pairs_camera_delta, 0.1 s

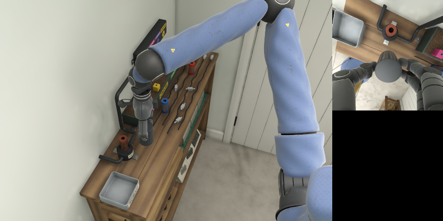R -79 71 1173, 1 68 73, 2 -73 68, 47, tips 0 -35 176, 15 34 178, -15 34 178. Base. Camera 1081, -1 -68 -73

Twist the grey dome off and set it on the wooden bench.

position x=+6 y=+30 z=+31 rotation rx=-0.1 ry=+0.7 rz=+0.0 grip=-15 thumb thumb_x=+0 thumb_y=+29 thumb_z=-10 index index_x=+0 index_y=-24 index_z=-7 middle middle_x=+0 middle_y=-24 middle_z=-7 | base forward=+0 left=+0 turn_left=+0.0
